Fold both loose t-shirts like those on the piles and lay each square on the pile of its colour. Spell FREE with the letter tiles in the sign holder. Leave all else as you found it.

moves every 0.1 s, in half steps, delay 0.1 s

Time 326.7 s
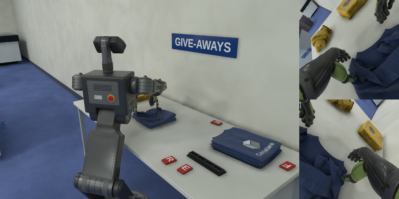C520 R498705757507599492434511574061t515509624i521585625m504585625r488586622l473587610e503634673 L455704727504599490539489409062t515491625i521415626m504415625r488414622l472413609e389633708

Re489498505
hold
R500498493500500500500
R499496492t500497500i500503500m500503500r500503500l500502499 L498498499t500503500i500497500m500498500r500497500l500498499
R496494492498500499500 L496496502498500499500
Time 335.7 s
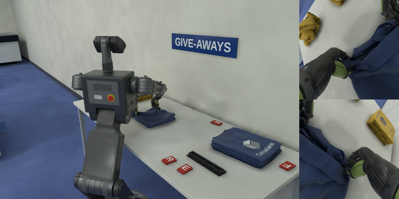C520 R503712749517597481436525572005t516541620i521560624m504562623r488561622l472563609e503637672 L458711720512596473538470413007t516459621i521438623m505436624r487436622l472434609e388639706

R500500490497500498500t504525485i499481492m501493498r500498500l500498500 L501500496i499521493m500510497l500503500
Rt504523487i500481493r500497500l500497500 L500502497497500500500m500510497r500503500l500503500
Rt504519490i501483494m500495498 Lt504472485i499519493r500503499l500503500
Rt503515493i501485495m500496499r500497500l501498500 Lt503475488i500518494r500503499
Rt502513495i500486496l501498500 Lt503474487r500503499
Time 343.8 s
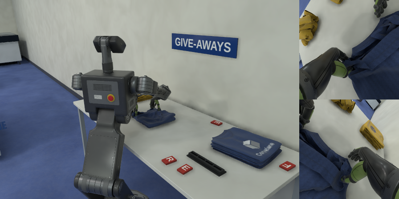C520 R500711752503600495433506574070t515504625i521589625m504589625r488590622l473590609e513644665 L459710720513595470538467413005t515459622i518439625m503439625r487445622l472443609e387639706

R498506496495500496500t501503500i500498500m500498500r500498500l500499500
R498506496495500496500t501506500i500495500r500493500l500495500
Rt500504500i500496500m500497500r500496500l500498500
Rt500502500m500499500r500496500l499499499
R499502494500500500500t501516500i500492500m500495500r500496500l499499499
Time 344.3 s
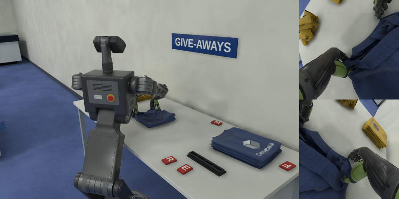C520 R500712752508599492434511574067t515505624i521585625m504587625r488585622l474584611e510642668 L458710720513595470538467413005t515459622i518439625m503439625r487445622l472443609e387639706

R499502494498500499500t502533496i500484499m501491499l499499498
Rt504548488i499476496m501486498r500496500l499500498
Rt504541486i499478495m500485497r500492500l499494498
R497504498500500500500t502522491m500488498r500490500l499494500
Rt500501501i500497500m500496500r500494500l500495500
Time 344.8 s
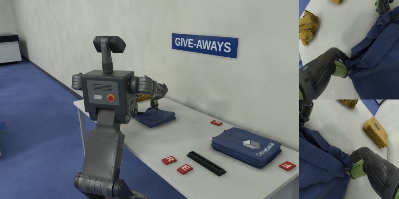C520 R500712751508599491434513574008t517545617i520563623m504573623r488578622l473579609e509641668 L459710720513595470538467413005t515459622i518439625m503439625r487445622l472443609e387639706

R498498496498500499500t498482507i501506502m500503502r500501500l500501500
Rt498471508i501513502m500508502r500505500l500504500
Rt498474506i501511502m500505501r500502500l500502500
R499500494500500497500t499480503i501509502r500501500
R501502496498500496500i501505501m500498500r500498500l500498500
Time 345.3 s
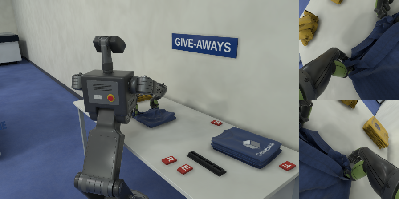C520 R500712752509599490434514574034t516524624i521571624m504574625r488576622l472578610e507640669 L459710720513595470538467413005t515459622i518439625m503439625r487445622l472443609e387639706

R499502494495500496500t499494501i500505501
Rt500503501i500501501m500497501r500496500l500496500
R499504494497502498500t501517498i499495500m500498500r500494500l500494500
R500504493497500498500t503534491i499486497m500494498
R500504490496500495500t505545481i499476493m500488496r500494500l500494500e492498504
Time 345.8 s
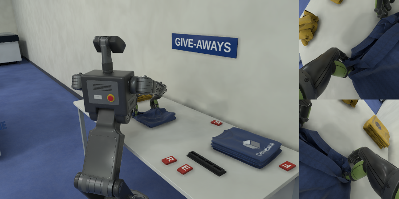C520 R500712752511599488434516574036t515520625i521570625m504571625r488571622l472573610e503638672 L458710720513595470538467413005t515459622i518439625m503439625r487445622l472443609e387639706

Rt503531486i500482494r500494500l500494500e503506500
R499500492t501514494i500488496m500493499r500494500l500494500
R497500490498500499500t500506499i500490497m500496500r500495500l500495500
R499502492t500502500i500492498m500497500r500496500l500496500
R498502493498500499500t499499501i500493498m500497500r500496500l501496500
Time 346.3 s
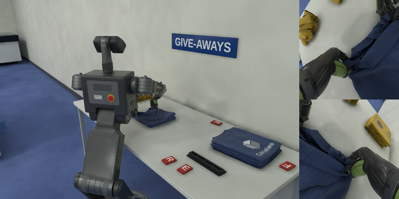C520 R500712751513598486435519573000t517546618i521561624m504563623r488562622l472564610e503638671 L459710720513595470538467413005t515459622i518439625m503439625r487445622l472443609e387639706

R497502490497500498500t499496502i500495499m500498500e475490511
Rt499498502i499495499r500498500
Rt500500501m500498500
Rt501505499i500495499m500497500r500499500l500499500
R502502491498500499500t501510496i500491498m500495499r500499500
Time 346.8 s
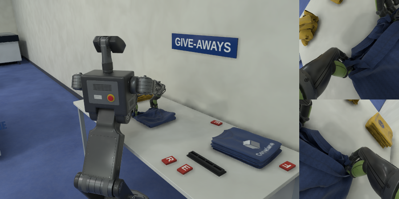C520 R500712751514598484435521573002t516542621i521558624m504561624r488558622l473560610e499636673 L458710720513594470538467413005t515459622i518439625m503439625r487445622l472443609e387639706

R500502490t502514494i500489496m500494498r500498500l500498500
R500502490498500499500t502519491i499486494m500493497
Rt502518492i499487495r500498500l500498500
Rt502516493i499488496m501494498
Rt503520491i499485495m501493498
Rt503524488i499482493m501491497r500499500l500499500
Rt504529484i499479491m500489496r500498500l500498500
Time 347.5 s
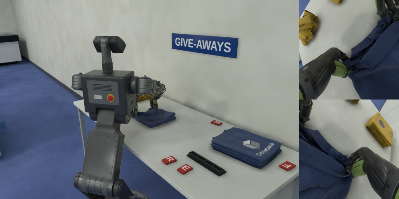C520 R500712751514598484435522573000t516543621i521557625m504559625r488554622l473556610e499636673 L458710720513595470538467413005t515459622i518439625m503439625r487445622l472443609e387639706

Rt505533480i499477489m500488495
Rt505534479i499476488m500487494r500498500l500498500
Rt506535478i500475488
R500504493
Rm502487494r500499500l500499500
Rt506535478i499474488
hold
Rm501486494
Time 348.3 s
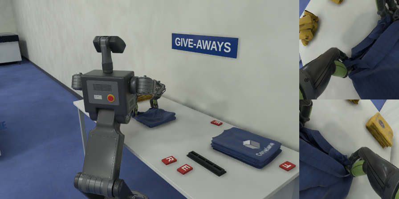C520 R500712751514598484435522573000t516543622i521557625m504559625r488551622l472553610e499636673 L458710720513595470538467413005t515459622i518439625m503439625r487445622l472443609e387639706

Rt505536477i498474487m500486493r500499500
Rl500499500
R500498493500500500500m500486493e520516490 L498496496502500501500
R502490491502500501500e543530479 L498490496503500502500
R504482488 L500484497505500504500i502526489
R504476488503500502500 L502478497506500502500
